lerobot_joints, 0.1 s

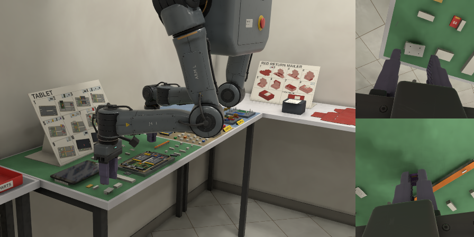R joints 1 -1 -9 88 18 -89 18, 431 -208 33, 0 0 -100, -46 -89 0, 11. L joints -21 -9 23 112 -67 -90 53, 262 269 54, 0 0 -100, 17 -98 0, 40. Torso joints 638. Base. Camera -557 1192 583, 50 -83 -26, -85 -53 3
{"right_j1.pos": 0.8, "right_j2.pos": -0.6, "right_j3.pos": -8.7, "right_j4.pos": 87.7, "right_j5.pos": 18.4, "right_j6.pos": -88.6, "right_j7.pos": 17.9, "right_grip.pos": 12, "left_j1.pos": -20.8, "left_j2.pos": -8.8, "left_j3.pos": 22.6, "left_j4.pos": 112.2, "left_j5.pos": -67.4, "left_j6.pos": -89.7, "left_j7.pos": 53.3, "left_grip.pos": 43, "t1.pos": 637.7, "forward.pos": 0.0, "left.pos": 0.0, "turn_left.pos": 0.0}

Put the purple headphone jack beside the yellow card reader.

{"right_j1.pos": -1.3, "right_j2.pos": 0.8, "right_j3.pos": -13.0, "right_j4.pos": 92.8, "right_j5.pos": 17.8, "right_j6.pos": -91.6, "right_j7.pos": 17.6, "right_grip.pos": 9, "left_j1.pos": -20.8, "left_j2.pos": -8.8, "left_j3.pos": 22.7, "left_j4.pos": 112.2, "left_j5.pos": -67.5, "left_j6.pos": -89.7, "left_j7.pos": 53.2, "left_grip.pos": 43, "t1.pos": 637.7, "forward.pos": -0.1, "left.pos": -0.2, "turn_left.pos": 0.0}
